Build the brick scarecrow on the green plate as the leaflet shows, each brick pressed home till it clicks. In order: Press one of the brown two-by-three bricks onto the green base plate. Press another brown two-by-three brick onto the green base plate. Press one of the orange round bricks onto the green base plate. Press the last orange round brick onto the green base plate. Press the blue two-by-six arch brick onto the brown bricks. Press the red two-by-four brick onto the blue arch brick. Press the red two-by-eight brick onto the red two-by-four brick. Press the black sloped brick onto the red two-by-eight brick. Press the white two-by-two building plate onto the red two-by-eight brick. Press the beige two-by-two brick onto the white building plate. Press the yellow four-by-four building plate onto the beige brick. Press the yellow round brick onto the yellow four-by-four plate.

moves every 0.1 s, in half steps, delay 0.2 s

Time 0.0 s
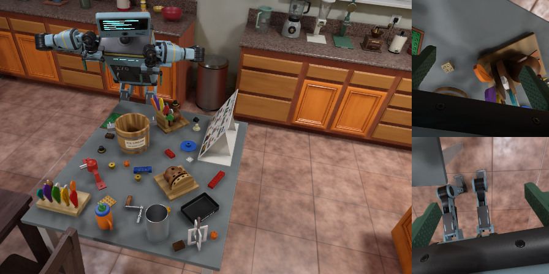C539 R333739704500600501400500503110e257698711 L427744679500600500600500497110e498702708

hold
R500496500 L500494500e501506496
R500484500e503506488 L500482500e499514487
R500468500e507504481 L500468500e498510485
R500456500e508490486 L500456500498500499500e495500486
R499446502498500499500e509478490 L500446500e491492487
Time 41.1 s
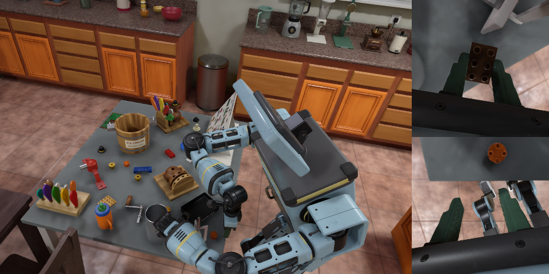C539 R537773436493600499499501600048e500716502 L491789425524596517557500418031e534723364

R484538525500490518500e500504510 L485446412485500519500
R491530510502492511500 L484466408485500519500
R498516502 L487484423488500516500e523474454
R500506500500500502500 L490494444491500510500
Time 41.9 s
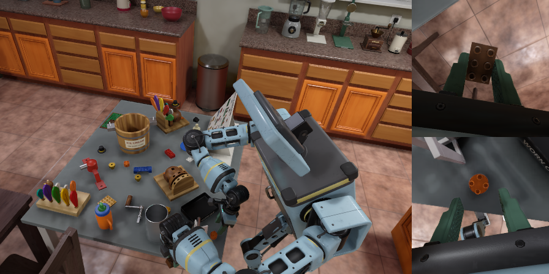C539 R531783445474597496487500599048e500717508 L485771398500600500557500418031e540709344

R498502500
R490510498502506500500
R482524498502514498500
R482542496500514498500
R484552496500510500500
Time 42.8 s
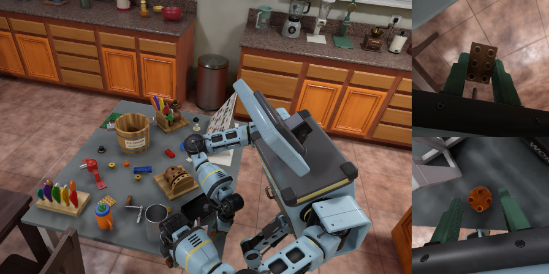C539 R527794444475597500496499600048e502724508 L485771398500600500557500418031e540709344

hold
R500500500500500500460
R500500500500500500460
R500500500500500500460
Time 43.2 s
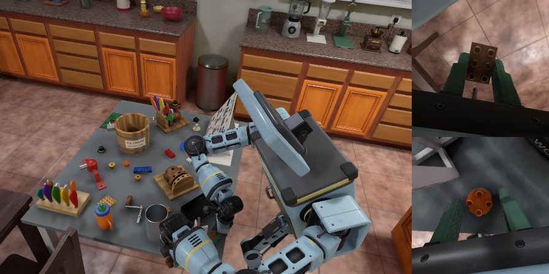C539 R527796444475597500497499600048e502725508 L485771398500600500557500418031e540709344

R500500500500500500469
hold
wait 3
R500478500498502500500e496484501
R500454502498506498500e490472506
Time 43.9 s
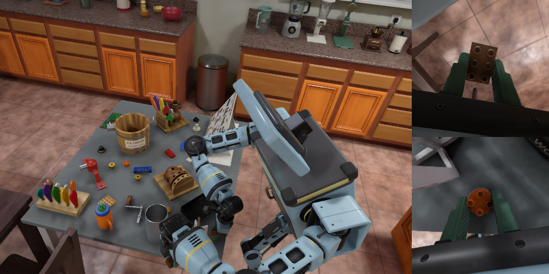C539 R527796444475597500497499600031e502725508 L485771398500600500557500418031e540709344

R493430511497516493500e489462522
R490412518494528488500e489458539
R486400526492532488500e493454548
R483400529494532488500e495450550
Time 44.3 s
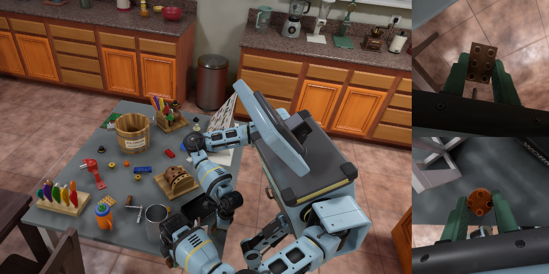C539 R527787445477597500503501600031e501720511 L485771398500600500557500418031e540709344

R481398529496532489500e497448549
R483398531497532487500e501448548
R481400530497534487500e503446548
R480400532497534487500
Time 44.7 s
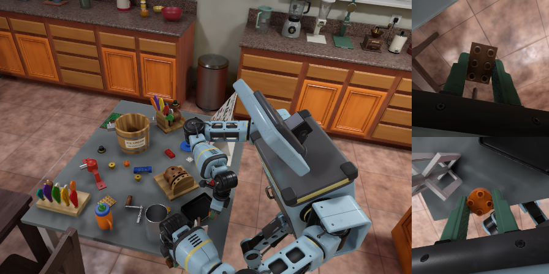C539 R523765451486599500527504596031e499709521 L485771398500600500557500418031e540709344

R481402530499532487500
R483408529500530490500
R486426524500524492500
R490448516499516494500e510460521 L502498500
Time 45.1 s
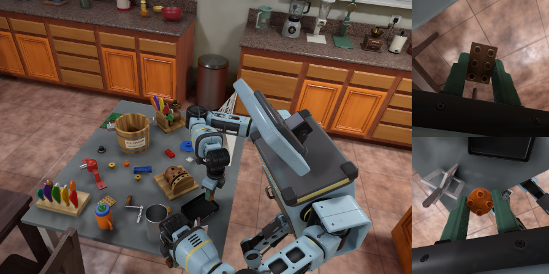C539 R519743458495600500551502586031e501698532 L485771398500600500557500418031e541709344

R494474509501508496500e506472512 L512488503500504500500
Re502490502 L523476505498512498500
R500502498500500500500 L541460509497520495500
R500500498 L553444512495524493500
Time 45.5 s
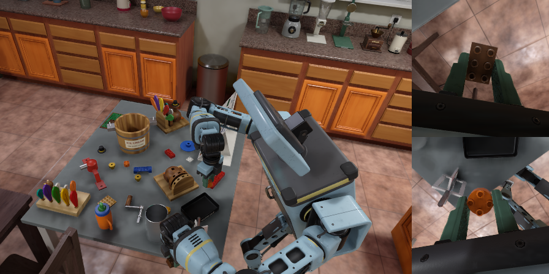C539 R517731461500600500562500579031e502690536 L486770398500600500556500417031e541709343

L562438514496528491500
L566434517498530489500
L568434518498532489500e503462495
L568434518498532489500
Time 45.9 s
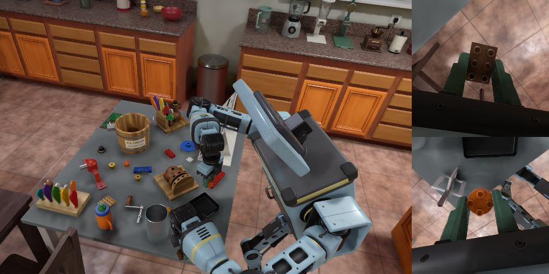C539 R517731461500600500562500579031e502690536 L497759400504600497541495409031e542704341

L564436515498530489500
L558440513498526489500e501458504
L546454513498520489500e503448503
L533468510500514492500
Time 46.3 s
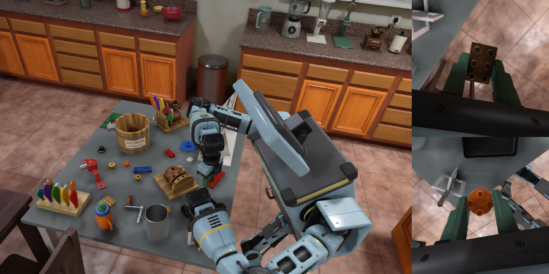C539 R517731461500600500562500579031e502690536 L512745404510599494518492402031e543696340

L518486504501508496500
hold
hold
hold
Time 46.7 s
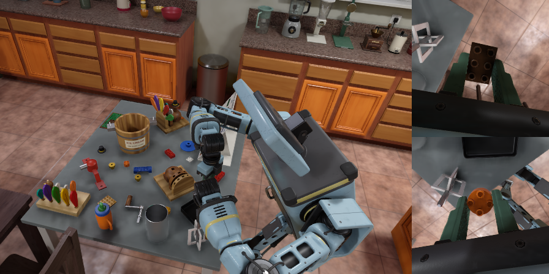C539 R517731461500600500562500579031e502690536 L519737406514599492506491401031e543689340

E503500
E519503
E548508
E581514
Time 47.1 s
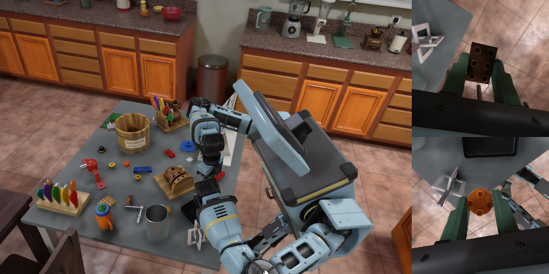C539 R517731461500600500561500579031e502690536 L519737406515599492506491401031e543689340

E603517
E606517
E589515
E557509
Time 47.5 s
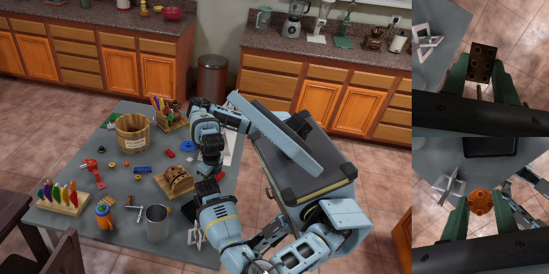C539 R517731461500600500561500579031e502690536 L519737406515599492506491401031e543689340

hold
hold
hold
hold
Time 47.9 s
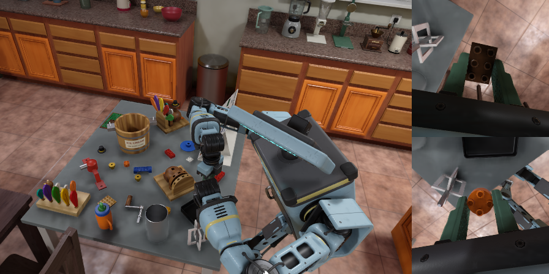C539 R517731461500600500562500579031e502690536 L519737406515599492506491401031e543689340

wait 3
B499499500
B495497502
B491494505
L503498503 B487491507
B483488509
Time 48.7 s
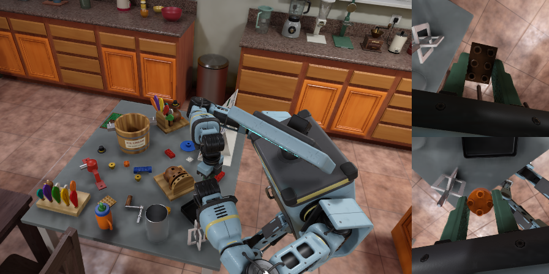C539 R517731462500600500561499579031e503690536 L520738406515599492507491401031e544689341

B479486511
B475483512
B472481514
B469479516
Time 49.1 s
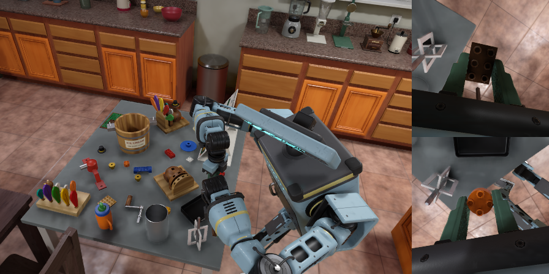C539 R523731466500600500559500581031e507690540 L527737410515599493509491401031e553689345

B466477518
B463474519
B460472521
B457470522
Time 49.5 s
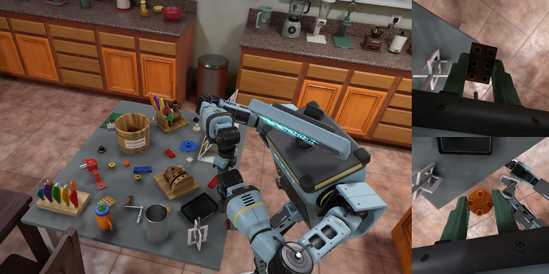C539 R533731473500600500555500583031e514690547 L540737418515599494514491401031e569689355

B455469523
B452467525
B450465526
B448464527
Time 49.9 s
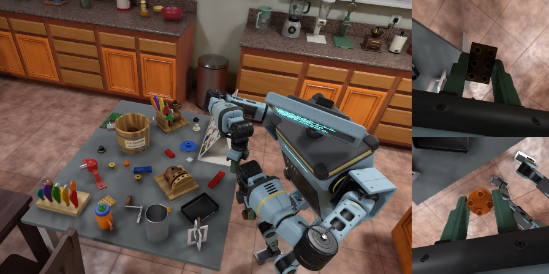C539 R547731485500600500550500587031e523690557 L558737431515599495520491402031e591689369

B447463528
B445462529
B444461529
B443460529
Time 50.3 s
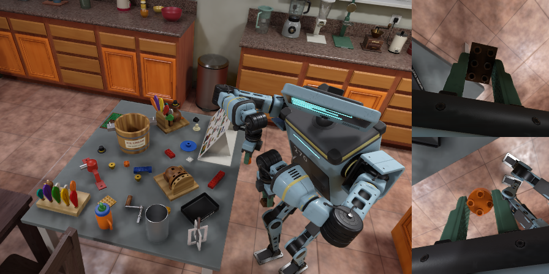C539 R563731501500600500542500591031e533690570 L578737447516599496528491405031e616689389

B442459530
B441458531
B441458531
B441459531
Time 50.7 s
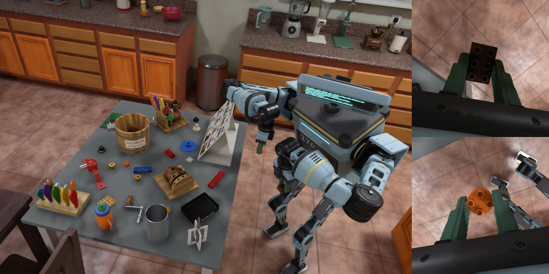C539 R579731519500600500534500594031e542690586 L599737468516599497537491407031e642689413

B441459530
B441459530
B442459530
B443460530
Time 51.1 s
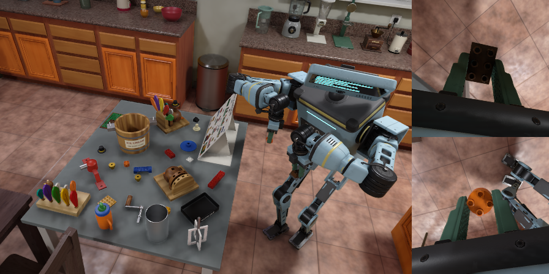C539 R594731540500600500525500597031e551690603 L618737490516599499546491411031e667689440

B445461529
B446462528
B447463527
B449465527
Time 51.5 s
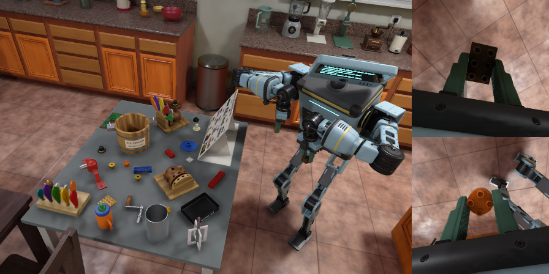C539 R607731562500600500516500599031e558690620 L635737514516599500553491416031e688689468

B451466526
B453467524
B456469523
B459471522
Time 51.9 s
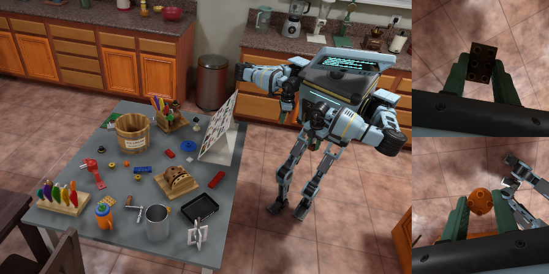C539 R616731582500600500508500600031e563690636 L649737537516599502560491421031e705689495

B461474520
B464476518
B467478517
B470480515
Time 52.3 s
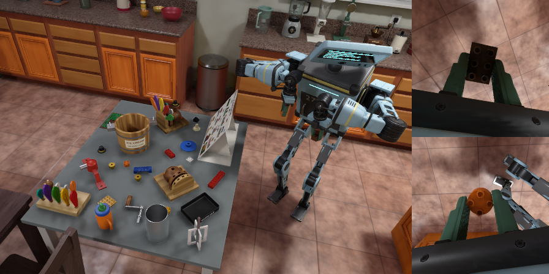C539 R622731599500600500501500600031e566690649 L658737556516599503565491425031e717689518

B474482513
B478484512
B481487510
B485490508
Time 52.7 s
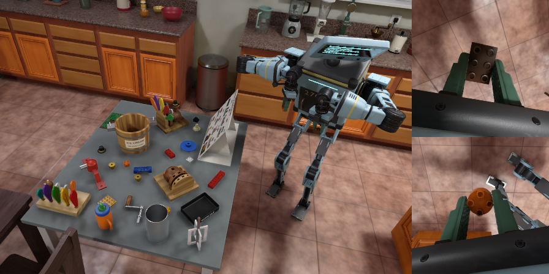C539 R626731611500600500496500600031e567690659 L664737570516599503569491428031e724689535

B488492506
B492495504
B496498502
hold
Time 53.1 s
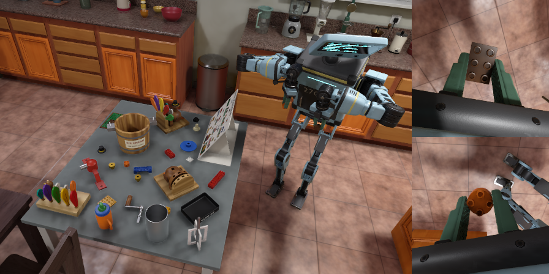C539 R628731617500600500494500600031e568690664 L666737578516599504571491430031e728689544

hold
hold
hold
hold
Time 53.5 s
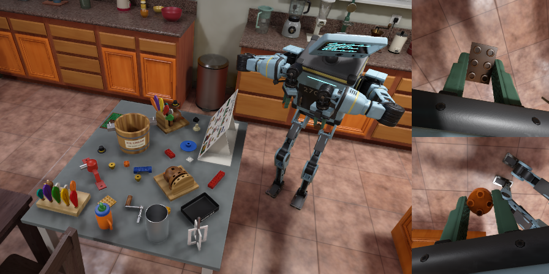C539 R628731618500600500493500600031e568690664 L667737578516599504571491430031e729689545

B500499499
B500497497
B500494493
B499490489
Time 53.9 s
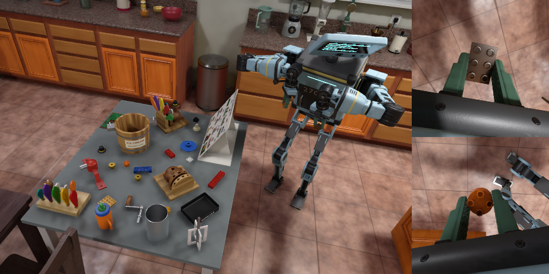C539 R628731618500600500494500600031e568690665 L667737579516599504571491430031e728689546

B499487486
B499484483
B499481479
B499478476
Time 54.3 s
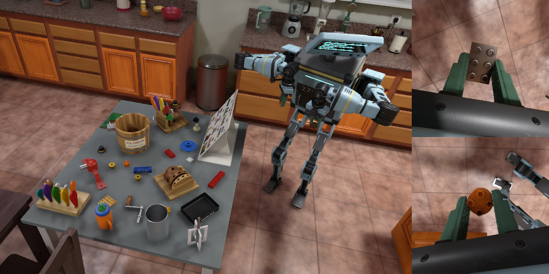C539 R624731623500600500497500600031e564690671 L661737582516599503569491428031e722689547

B498476473
B498473471
B498471468
B498469466
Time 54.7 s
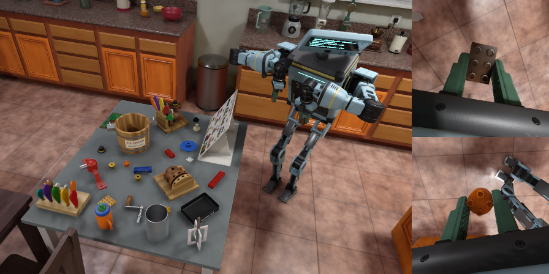C539 R613731635500600500504500600031e557690687 L647737591516599502563491423031e705689552

B497467464
B497466462
B497464461
B497463459
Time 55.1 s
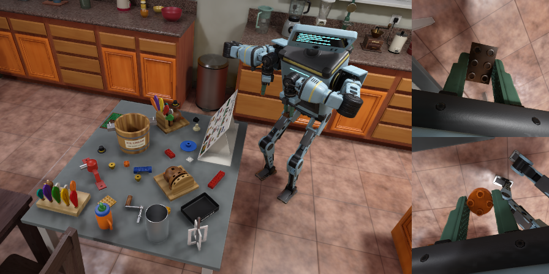C539 R599731653500600500514500599031e549690711 L628737606517599501555491417031e682689562

B497462458
B497462458
B497461458
B496461457
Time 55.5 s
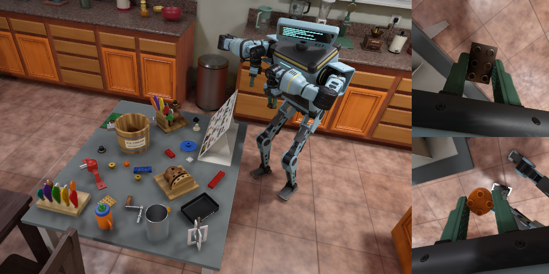C539 R585731677500600500526500597031e543690740 L608737627516599499544491411031e656689576

B496461457
B497462458
B497462459
B497463460
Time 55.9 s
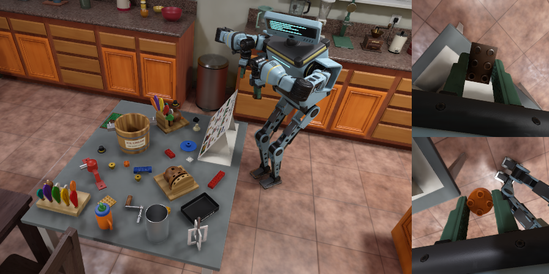C539 R573731704500600500539500592031e540690772 L590737651516599496532491406031e631689594

B497465461
B497467462
B498468465
B498470467
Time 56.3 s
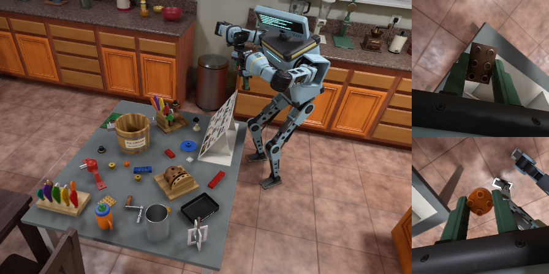C539 R566731731500600500550500587031e541690802 L576737676516599494520491403031e609689614

B498472469
B498474472
B498477475
B499480478
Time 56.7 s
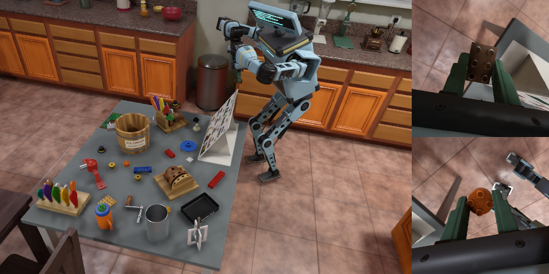C539 R562731753500600500558500581031e545690827 L566737698515599493510491401031e593689633

B499483481
B499485484
B499488487
B500492490
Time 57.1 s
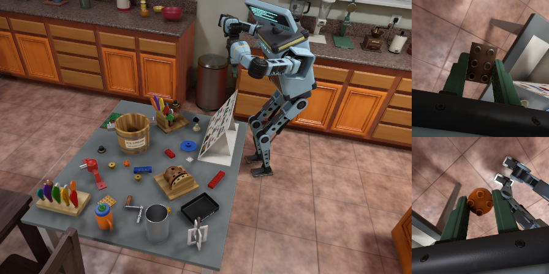C539 R561731769500600500564500577031e549690844 L561737713514599492503491400031e584689647

B500495494
hold
hold
hold
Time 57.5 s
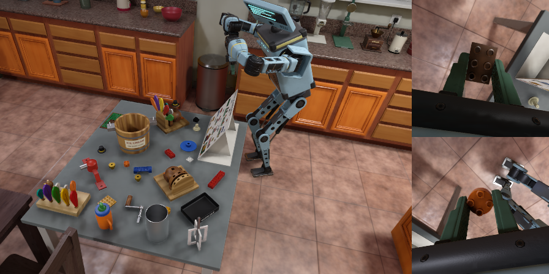C539 R561731776500600500566500575031e551690851 L560737720514599491500491400031e580689653

B501500500
B505499501
B511498503
B518496504
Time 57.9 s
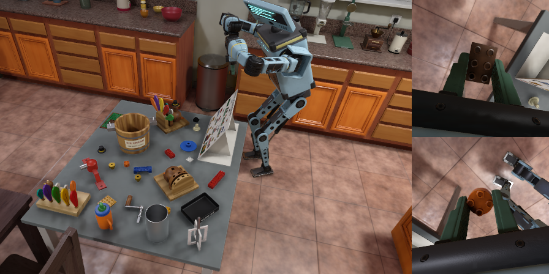C539 R561731775500600500566500575031e551690851 L560737720514599491500491400031e580689653

B524496505
B529495507
B534494509
B540494510
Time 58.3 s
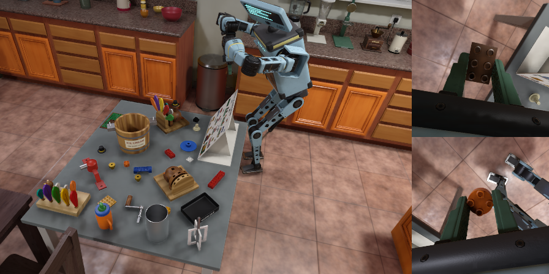C539 R553731774500600500565500576031e542690850 L553737719514599492501491400031e574689652

B545493511
B549492512
B553491513
B557491514
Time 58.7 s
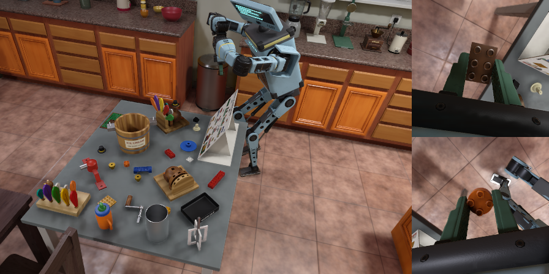C539 R536731771500600500563500578031e523690846 L537737716514599492504491400031e560689650

B561491515
B564490515
B566490516
B568490517
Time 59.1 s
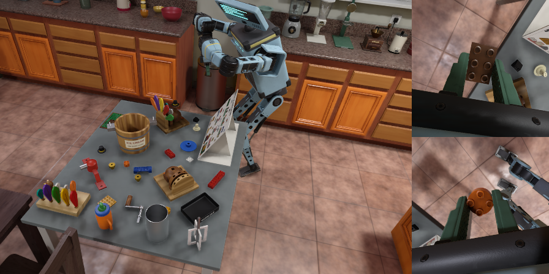C539 R510731766500600500560500580031e494690840 L514737711515599493509491401031e540689645

B570489517
B571489517
B572489517
B573489518
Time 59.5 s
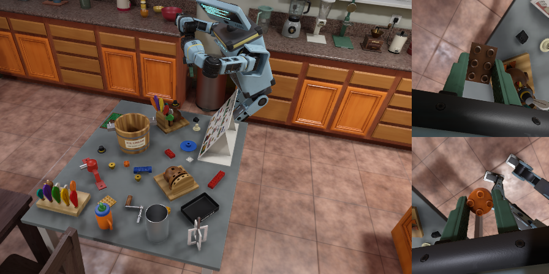C539 R480731758500600500556500583031e460690831 L487737703515599493514491401031e515689639

B572489518
B570489517
B569489517
B568489516
